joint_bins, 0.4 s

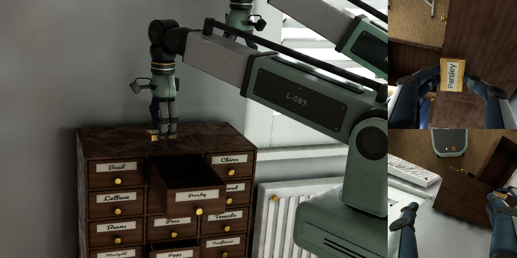R joints -20 115 176 0 -115 -70, 558 13 1219, 0 0 -100, 0 100 0, 126, tips 0 -75 146, 12 74 147, -12 74 147. L joints 4 100 157 0 -100 158, 619 211 1067, 0 0 -100, 95 -31 0, 37, tips 0 27 145, 12 -28 147, -12 -28 147. Torso joints 703. Camera -309 994 1471, 68 -66 -31, -68 -73 5

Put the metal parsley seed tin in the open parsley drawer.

128 128 128 128 128 128 255 128 128 128 128 128 128 128 128 128 139 129 61 127 127 97 45 128 128 128 128 128 128 128 128 128 128
